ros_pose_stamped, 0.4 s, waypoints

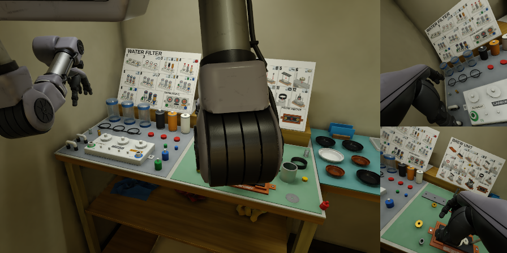R 254 -283 148, 8 24 -97, 93 -37 -2, 13, tips 15 27 124, 22 67 125, 5 43 74, -11 41 66, -27 37 59. L 436 224 236, 0 0 -100, -100 0 0, 96, tips 15 12 123, 26 -105 124, 5 -106 125, -16 -106 122, -40 -102 103. Base. Camera -415 -207 569, 88 2 -47, 3 -100 1
right_pose: {position: {x: 0.2543, y: -0.2830, z: 0.1484}, orientation: {x: -0.823, y: -0.554, z: -0.102, w: 0.080}}
right_gripper: {position: 0.0134}
right_thumb: {thumb_x: 0.0151, thumb_y: 0.0268, thumb_z: 0.1244}
right_index: {index_x: 0.0223, index_y: 0.0674, index_z: 0.1253}
right_middle: {middle_x: 0.0050, middle_y: 0.0431, middle_z: 0.0737}
right_ring: {ring_x: -0.0114, ring_y: 0.0405, ring_z: 0.0655}
right_little: {little_x: -0.0270, little_y: 0.0375, little_z: 0.0594}
left_pose: {position: {x: 0.4363, y: 0.2237, z: 0.2356}, orientation: {x: -0.707, y: 0.707, z: 0.000, w: 0.000}}
left_gripper: {position: 0.0960}
left_thumb: {thumb_x: 0.0151, thumb_y: 0.0120, thumb_z: 0.1231}
left_index: {index_x: 0.0259, index_y: -0.1054, index_z: 0.1244}
left_middle: {middle_x: 0.0050, middle_y: -0.1062, middle_z: 0.1253}
left_ring: {ring_x: -0.0161, ring_y: -0.1063, ring_z: 0.1217}
left_little: {little_x: -0.0397, little_y: -0.1020, little_z: 0.1032}
base: {forward: 0.0000, left: 0.0000, turn_left: 0.000}

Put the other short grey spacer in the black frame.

right_pose: {position: {x: 0.2460, y: -0.2624, z: 0.0482}, orientation: {x: -0.837, y: -0.532, z: -0.104, w: 0.077}}
right_gripper: {position: 0.0133}
right_thumb: {thumb_x: 0.0151, thumb_y: 0.0264, thumb_z: 0.1241}
right_index: {index_x: 0.0221, index_y: 0.0663, index_z: 0.1250}
right_middle: {middle_x: 0.0050, middle_y: 0.0441, middle_z: 0.0739}
right_ring: {ring_x: -0.0114, ring_y: 0.0395, ring_z: 0.0657}
right_little: {little_x: -0.0271, little_y: 0.0377, little_z: 0.0600}
left_pose: {position: {x: 0.4362, y: 0.2238, z: 0.2355}, orientation: {x: -0.707, y: 0.707, z: 0.000, w: 0.000}}
base: {forward: 0.0000, left: -0.0002, turn_left: 0.000}
